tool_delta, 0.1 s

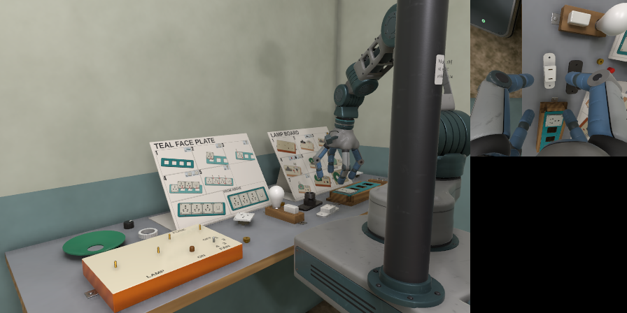R 334 232 1068, -8 98 16, -4 -16 99, 80, tips 0 -47 158, 52 0 158, 0 52 158, -52 0 158. Base. Camera 374, 0 15 99, 100 2 0

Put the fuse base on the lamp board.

R513506524511497498494t500502500i495500500m500495500r505500500 B500500500
